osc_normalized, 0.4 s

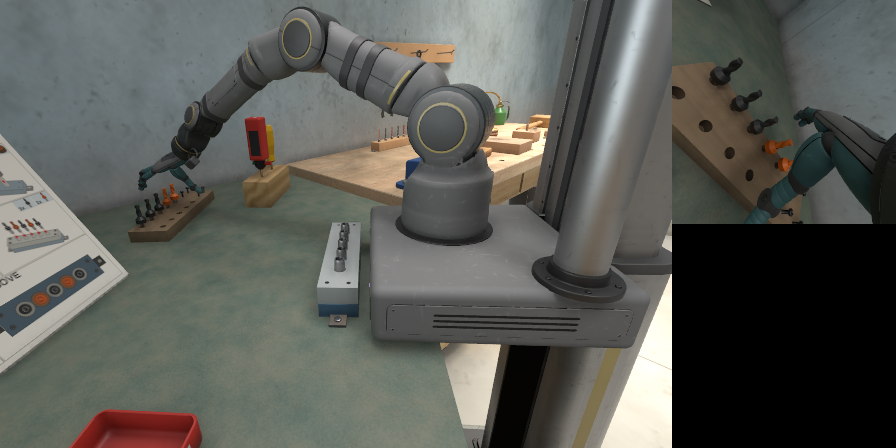R 661 -240 926, 13 -25 -96, 99 8 11, 81, tips 13 -31 89, 18 111 89, 3 111 91. Base. Camera 177 515 1167, 10 -91 -39, -99 -9 -4

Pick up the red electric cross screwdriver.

[-0.003, -0.003, -0.015, -0.003, -0.003, 0.002, -1.00, 0.000, 0.000, 0.000, 0.000, 0.000, 0.000, 0.000, 0.000, 0.000, 0.000, 0.000, 0.000]
